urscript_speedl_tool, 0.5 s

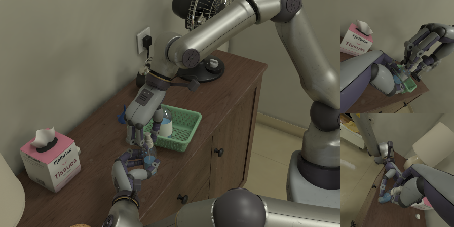R -72 724 771, 1 100 2, -68 2 -73, 16, tips 16 33 136, 24 67 138, 6 64 137, -11 28 71. L -73 785 772, 62 19 76, 76 5 -64, 31, tips 16 -26 137, 24 -73 138, 6 -74 138, -14 -73 134. Camera 933, -1 63 77, 100 2 0

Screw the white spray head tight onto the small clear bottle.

speedl(in_tool([-0.004, 0.000, 0.000, -0.01, -0.01, 0.97]), a=5) # right
rq_move(252) # right
set_thumb([0.000, 0.000, 0.000]) # right
set_index([0.000, 0.000, 0.000]) # right
set_middle([0.000, 0.000, 0.000]) # right
set_ring([0.000, 0.000, 0.000]) # right
speedl(in_tool([0.000, 0.000, 0.000, 0.00, 0.00, 0.00]), a=5) # left
rq_move(216) # left
set_thumb([0.000, 0.000, 0.000]) # left
set_index([0.000, 0.000, 0.000]) # left
set_middle([0.000, 0.000, 0.000]) # left
set_ring([0.000, 0.000, 0.000]) # left
